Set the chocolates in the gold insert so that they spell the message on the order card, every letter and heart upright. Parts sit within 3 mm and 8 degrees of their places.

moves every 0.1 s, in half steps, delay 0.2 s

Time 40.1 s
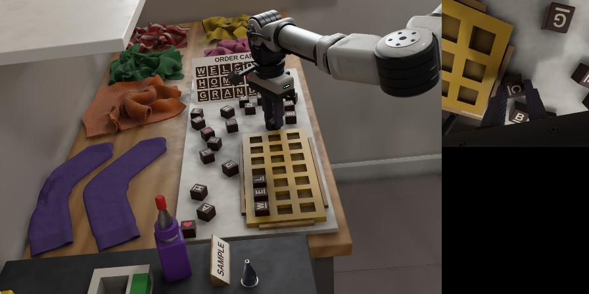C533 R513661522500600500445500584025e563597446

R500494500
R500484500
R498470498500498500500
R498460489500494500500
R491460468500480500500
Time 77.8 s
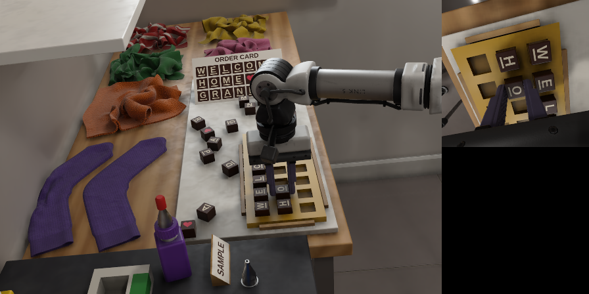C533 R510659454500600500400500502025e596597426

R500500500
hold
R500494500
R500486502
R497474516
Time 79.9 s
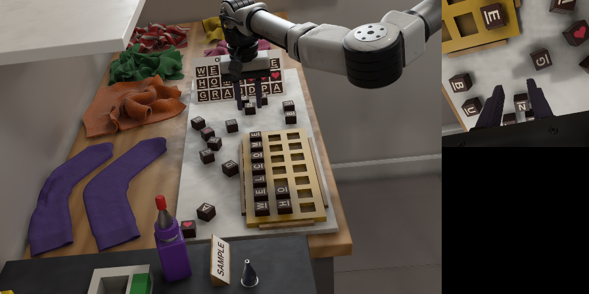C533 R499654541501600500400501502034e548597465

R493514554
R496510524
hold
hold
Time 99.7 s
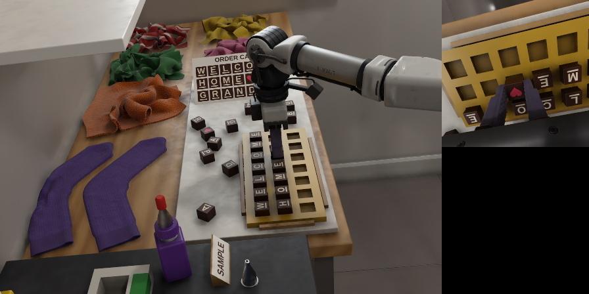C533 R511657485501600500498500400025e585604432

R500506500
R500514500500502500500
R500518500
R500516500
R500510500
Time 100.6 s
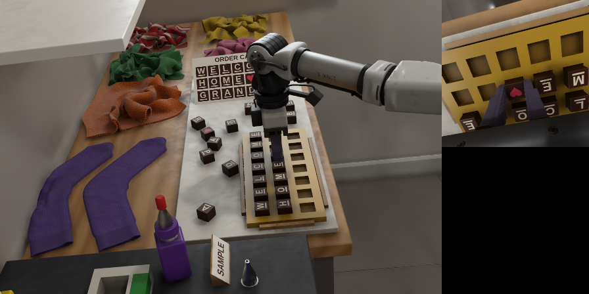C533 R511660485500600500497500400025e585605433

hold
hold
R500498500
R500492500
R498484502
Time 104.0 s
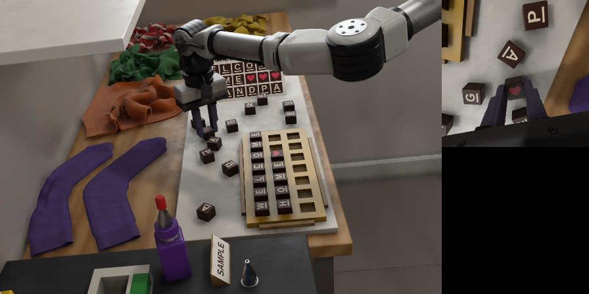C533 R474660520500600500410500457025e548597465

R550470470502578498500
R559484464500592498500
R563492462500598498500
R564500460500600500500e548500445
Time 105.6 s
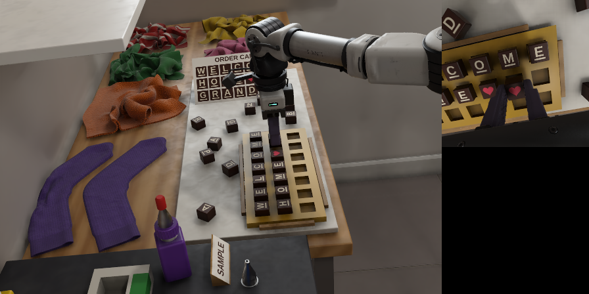C533 R511657496500600500501500600025e578592434

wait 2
R500506500
R500512500
R500516502
R500514502
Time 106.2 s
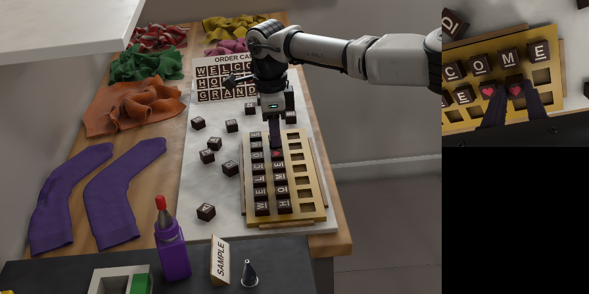C533 R511658496500600500502500600025e578593434

R500510500
R500506498500500500506
hold
hold
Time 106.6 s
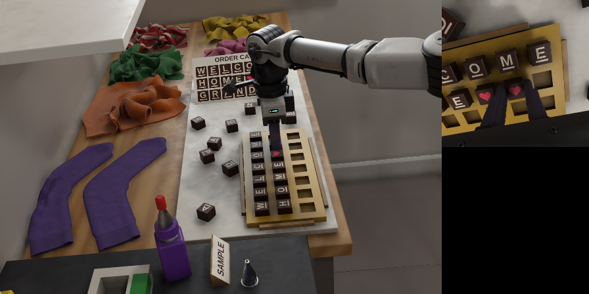C533 R511660496500600500502500600025e577594434

hold
hold
R500490500
R500476502
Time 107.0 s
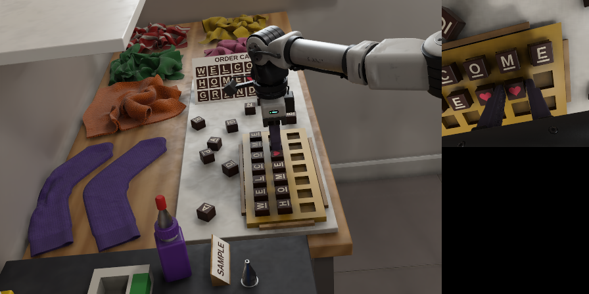C533 R511660496500600500502500600031e578594434

R498452510500494500500
R496434522500488500503
R491418551500470500500
R486416581500452500500
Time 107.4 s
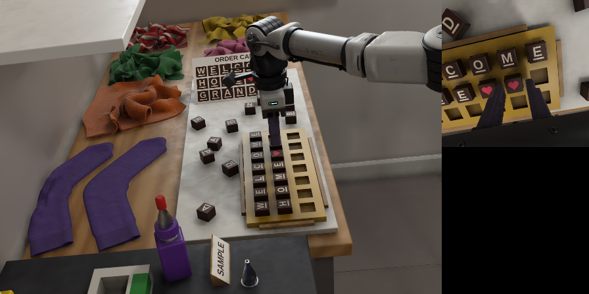C533 R511652498500600500498500600031e576589434

R480428612500434500500
R477446630500424500500e412480574
R477470640500418500500e409490590
R477488640500418500500e414496597
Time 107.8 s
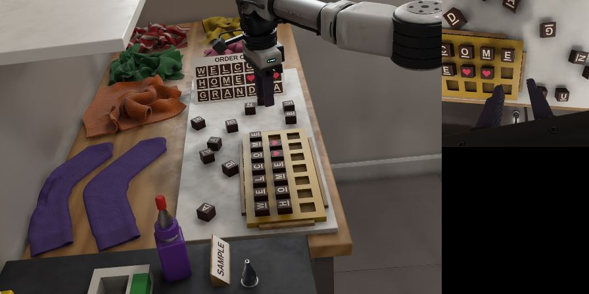C533 R507637522500600500452500588034e562583445

R477498640500418500500
R477500640502416502500
R477500640502416502500
R477500640500416502500
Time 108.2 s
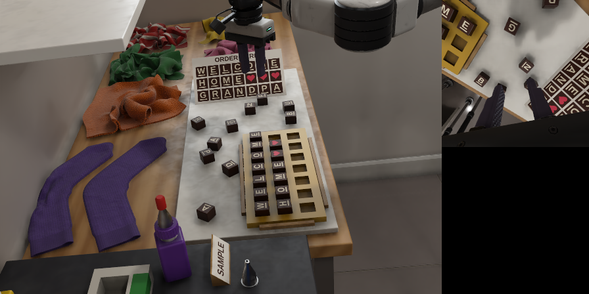C533 R504636546501600500416501554034e546582466

R477500640500418500500
R476500638502418502500
R477502630502422502500
R480504616502430502500
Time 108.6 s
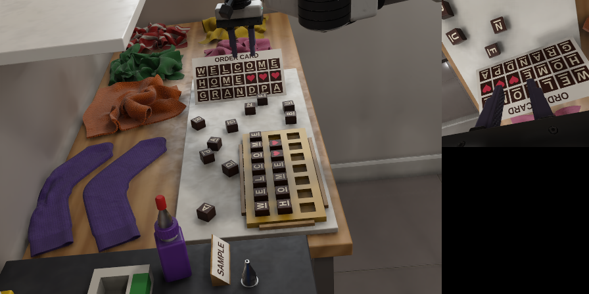C533 R500636575501600500400501500034e536581492

R485512585500448502500
R489524553500466502500
R494546523
R499564508
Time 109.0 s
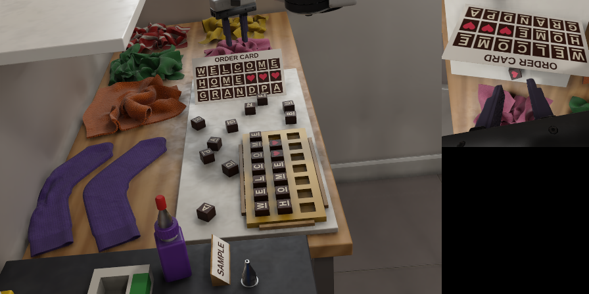C533 R497639594500600499408500461034e534581511

R500574500
R500572498
R500554498
R500534500
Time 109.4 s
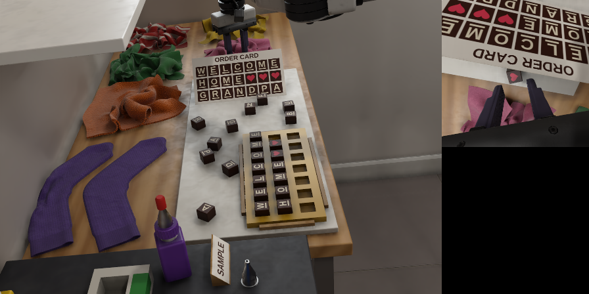C533 R497651594500600500408500461034e534588512

R500514500
hold
hold
hold
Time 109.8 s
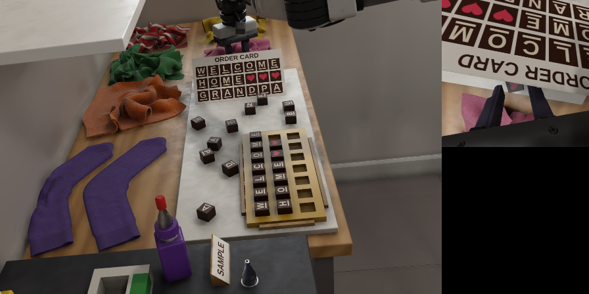C533 R497656594500600500408500461034e534590512

R500512502
R502524502
R502526502
R500518500500500500489
R500510500
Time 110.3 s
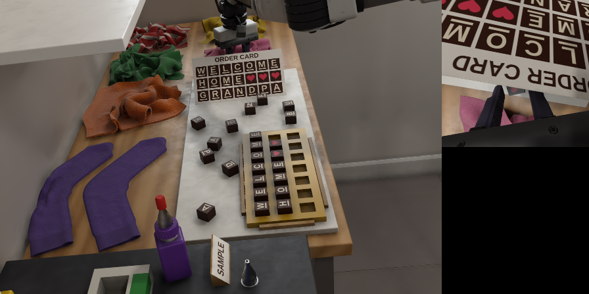C533 R497660595500600500408500461034e535592512

hold
hold
hold
hold
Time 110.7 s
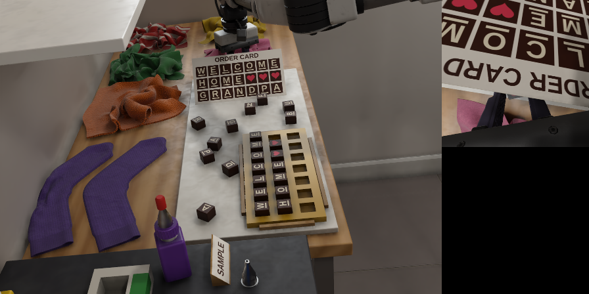C533 R497661595500600500408500461025e535592513

R500498500
R500488500
R500474500
R500452500
R498432500e497472495
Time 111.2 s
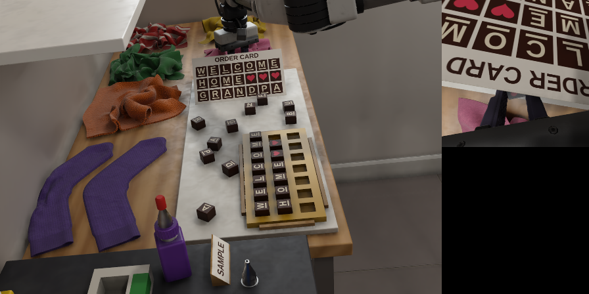C533 R497658595500600500408500461025e535591512

R498414500e496464497
R500408498500498500500
R501416492500492500500
R503436480500482500500
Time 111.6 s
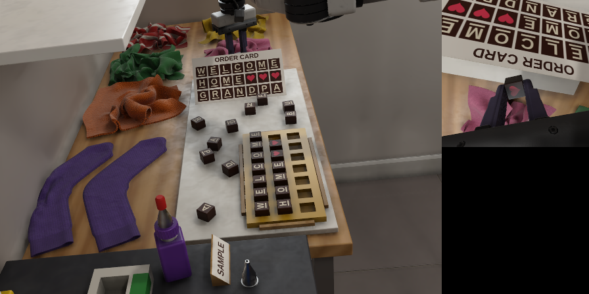C533 R497643595500600500408500461025e534584511

R508462455500460500500
R513482427500436500500
R518494400500412500500
R520498384502396498500
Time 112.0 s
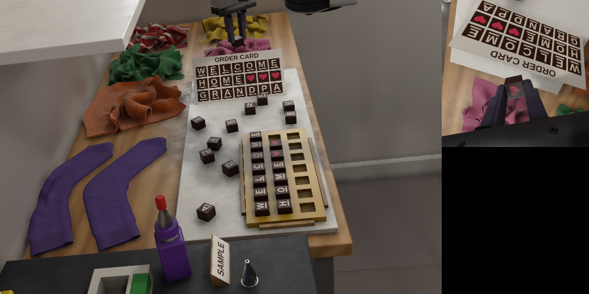C533 R499634586500600500421500438025e534580502

R522500374502388498500e529508379
R524500374500386498500
R524502374498386500500
R524506374500388500500
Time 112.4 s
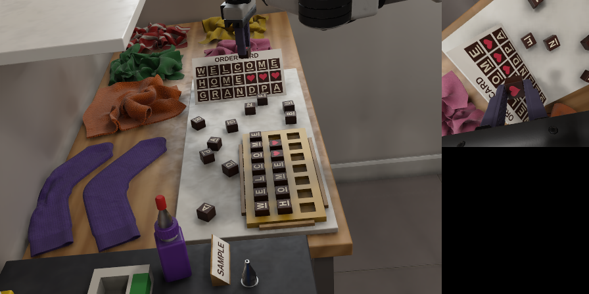C533 R503633559500600500494500400025e540580479

R522516374500388500500
R522532374500388498500
R522556374500386498500e573534407
R522574376500388498500e578548414
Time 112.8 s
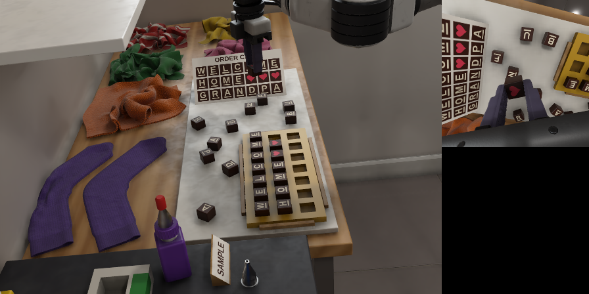C533 R507636537499600500558501418025e551581457

R522582384500396498500
R520576396498406500500
R515556424498430500500
R509536451500456500500
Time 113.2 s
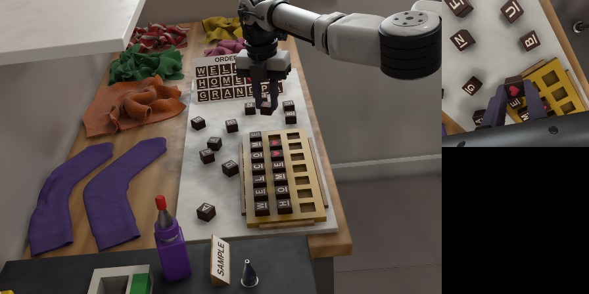C533 R511652513500600500597500478025e567590441

R504516476500480500500
R501506492
hold
hold
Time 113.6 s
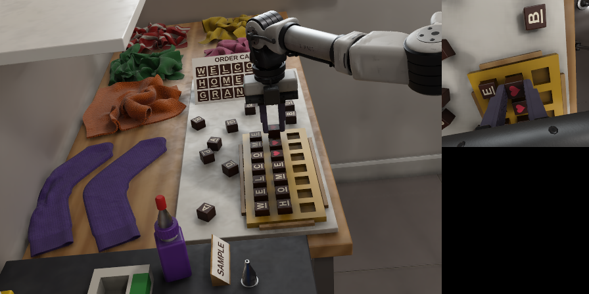C533 R512656506500600500600500498025e572593438

R500506500
R500514500
R500518500
R500516500
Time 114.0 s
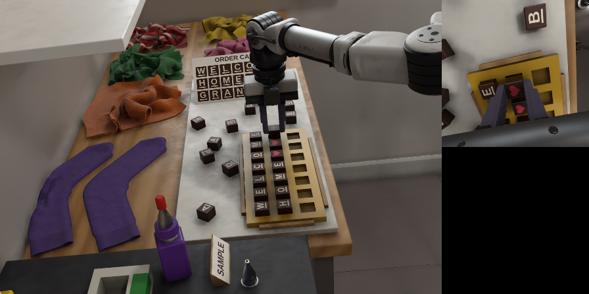C533 R512658506500600500600500498025e572594438

R500512500
R500506500500500500506
hold
hold
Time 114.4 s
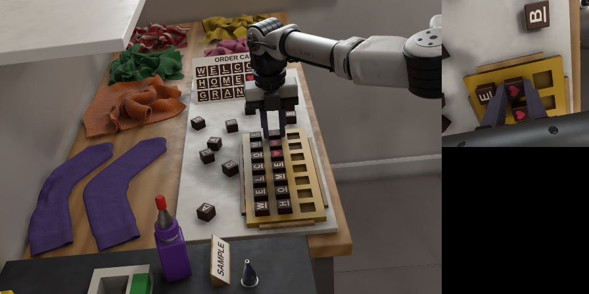C533 R512660506500600500600500498025e572595438

hold
hold
R500492500
R500484500
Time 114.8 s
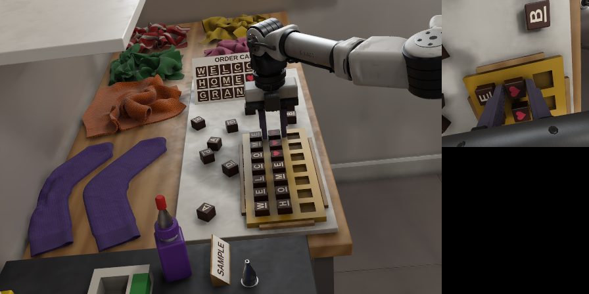C533 R512660506500600500600500498031e572595438

R498474502
R493470505500498500503
R477474518500494500500
R458486533500490500500
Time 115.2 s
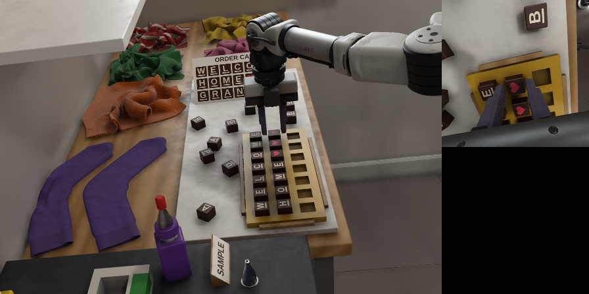C533 R511656507500600500600500498031e571593438

R438494550500486500500
R425500560500484500500
R422504562500482500500
R427510556500484500500
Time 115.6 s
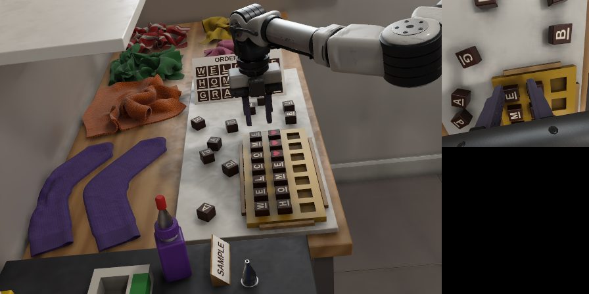C533 R500654516500600500600500507034e560592448

R446512541500488502500
R465514526500492502500
R484510511
R493506505
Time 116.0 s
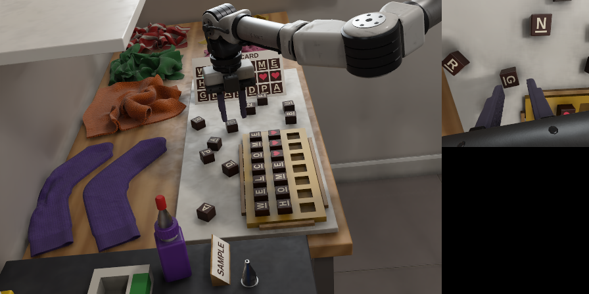C533 R488656525500600500599500517034e551593459

hold
hold
hold
R500512500
R500522500
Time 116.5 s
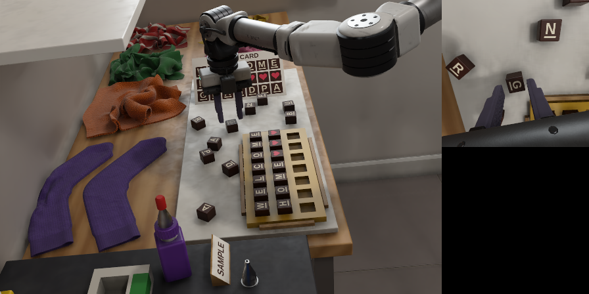C533 R488657526500600500599500517034e551593459

R502526500
R502520500500500500488
hold
hold
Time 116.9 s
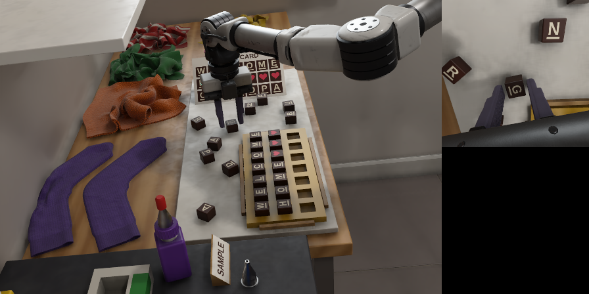C533 R488661526500600500599500517034e551595460

R498500500
hold
hold
R500498500
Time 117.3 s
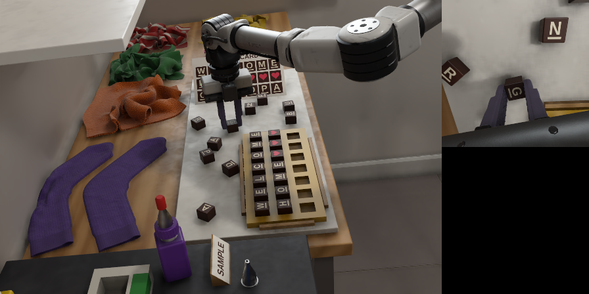C533 R488661526500600500599500517025e551595460

R500494500
R501484496500504500500
R507470483500518500500
R514460468500536500500
R522460445500562500500e530480457
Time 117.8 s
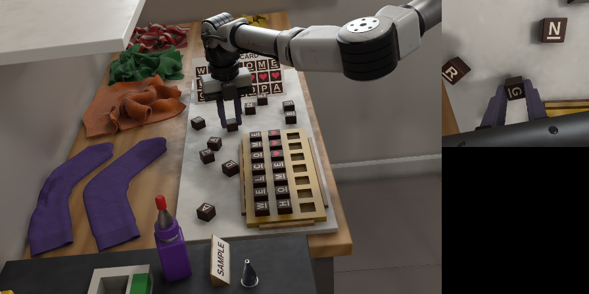C533 R488659525500600500599500515025e551594459

R529470426500584500500e542484446
R533484414500600500500e553484438
R538492411500606498500e557486441
R538500409498608498500e563492442
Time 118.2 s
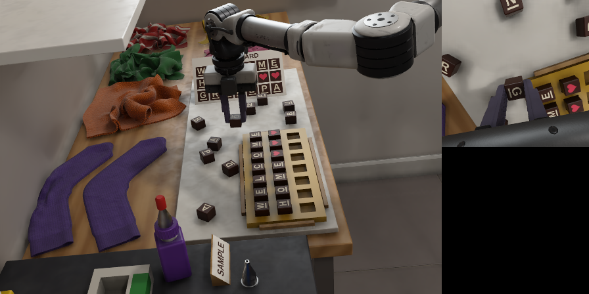C533 R494652511500600500592501460025e560590448

R536500409500608500500
R536502409500608500500
R536500409500606500500
R538500409500606498500
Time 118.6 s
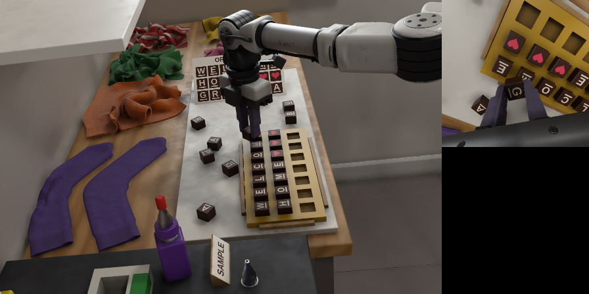C533 R501652493500600500540500409025e573588437

R536500409500608498500
R536500409500608500500e567494467
R536500409500608500500e568496469
R536500409500608500500e568496473
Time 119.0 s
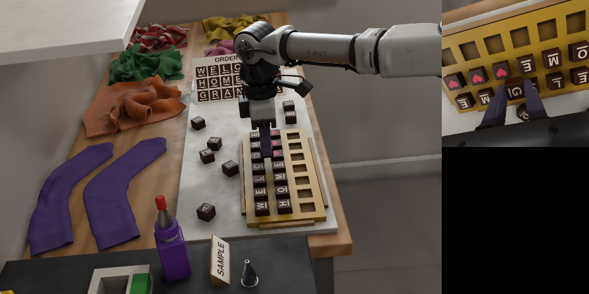C533 R507652476500600500477500403025e586585429

R536500409498608500500e565490477
R536500409498606500500e562492480
R536504413500602500500
R529512426500588498500
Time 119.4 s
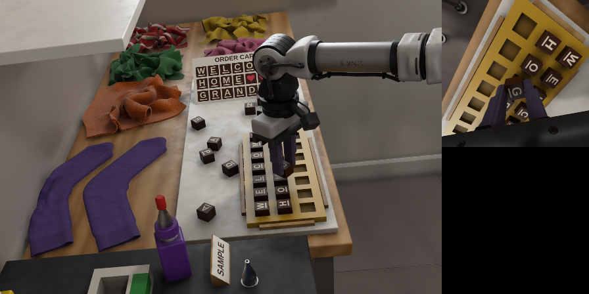C533 R514652458500600500417500444025e600584424

R524522443500570498500
R514524466500542500500
R507520483500520500500
R501510494
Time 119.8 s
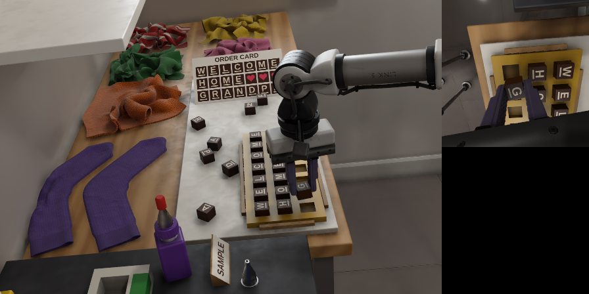C533 R520655444500600500400500497025e607585422

R500504500498502500500
hold
hold
hold
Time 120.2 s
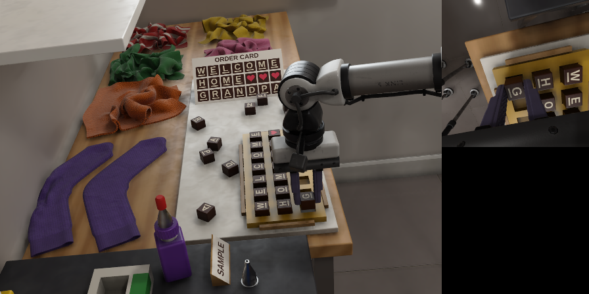C533 R520657443500600500400500502025e607585422

R500506500500502500500
R500512502500504500500
R500516502
R500514502
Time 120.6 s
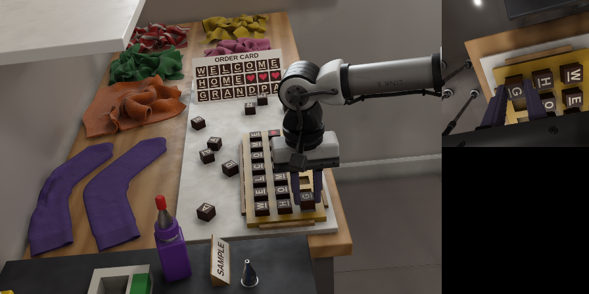C533 R520659443500600500400500503025e607586422

R500510500
R500506500502500500506
hold
R500500500500500500500
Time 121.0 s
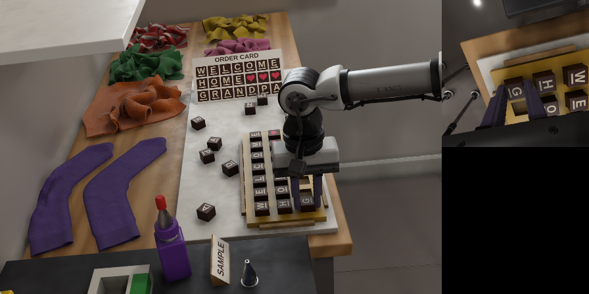C533 R520660443500600500400500503025e607587422

hold
hold
R500492500
R500484500
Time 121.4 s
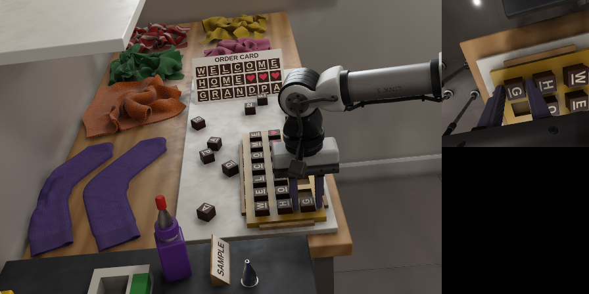C533 R520660443500600500400500503031e607587422

R500474502
R497468506500502500503
R488474520500506500500
R475484540500512500500
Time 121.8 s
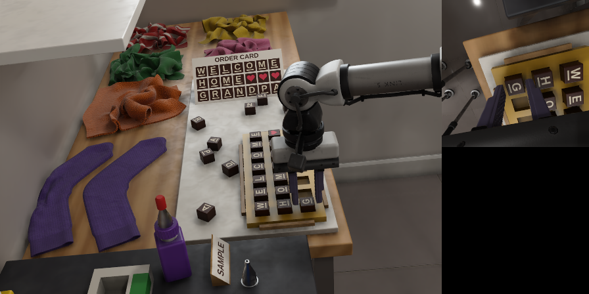C533 R520656444500600500400500504031e607585422

R457494572500522500500
R443498596500528500500
R434500612500532500500
R431502618500534500500
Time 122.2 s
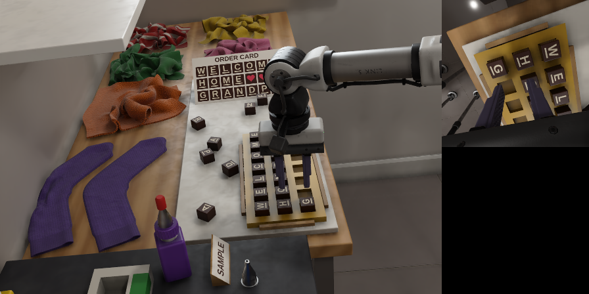C533 R511654459500600500402500520034e597584424

R428500619500536500500e396512551
R428500619500536500500
R428500619500536500500
R428502619500536502500
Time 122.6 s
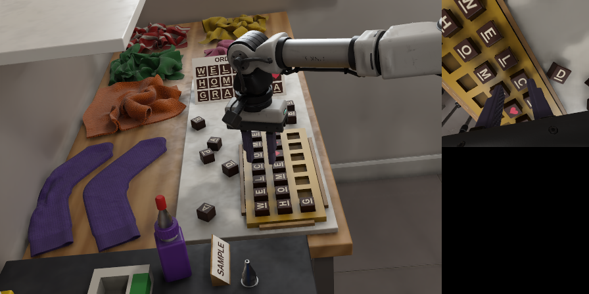C533 R497654483501600500410501543034e576585434

R428500619502536502500
R428500619502534502500
R428500619500534500500
R429500617500534500500
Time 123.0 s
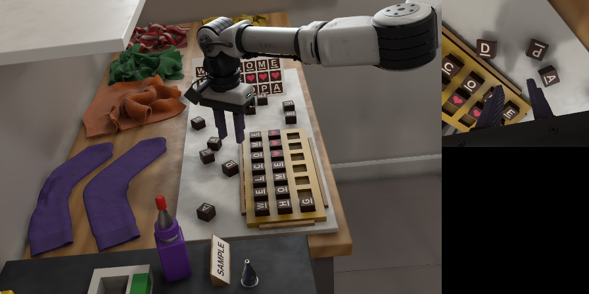C533 R485654505500600500421500561034e557586450

R434504610500534502500
R440508597500530502500
R457512572500522502500
R472514546500514502500
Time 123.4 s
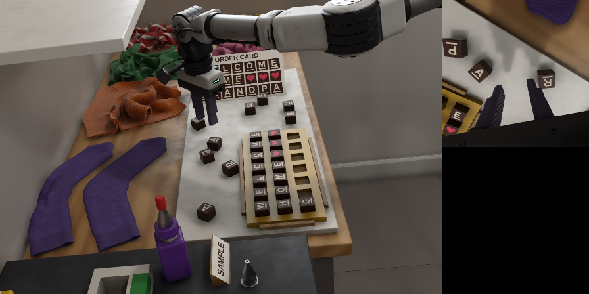C533 R472655528501600500437500578034e543587472

R486510520
hold
hold
R500500498500500500500
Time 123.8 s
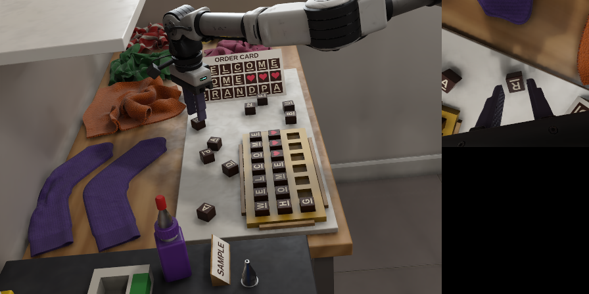C533 R468657534500600500442500582034e540588479

hold
R500508500
R500518500
R500526500
R500522500
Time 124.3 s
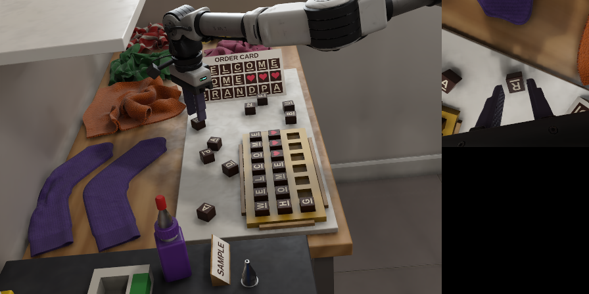C533 R468658534500600500442500582034e540589479

R500514500500500500489
R500506500
hold
hold
